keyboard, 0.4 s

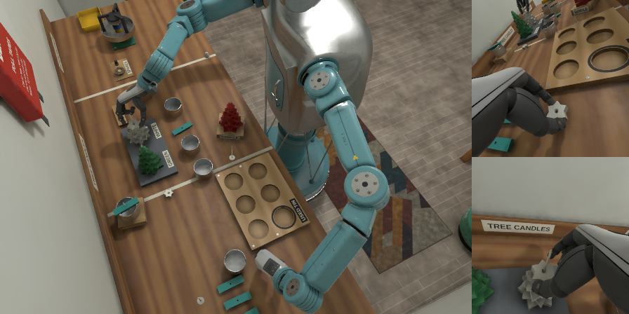R -348 911 648, -4 89 -45, -100 0 9, 31, tips 15 15 124, 15 78 126, 6 44 74. L 100 990 202, 13 98 18, 81 0 -59, 14, tips 15 -25 124, 15 -65 125, 7 -43 69. Base. Camera 1017, 0 87 49, 100 0 0

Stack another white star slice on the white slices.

R> d8 r42 w32 q3 middle 1 0 1 L> a40 r46 w38 q6 x14 thumb 1 -1 -1 middle 0 0 -2
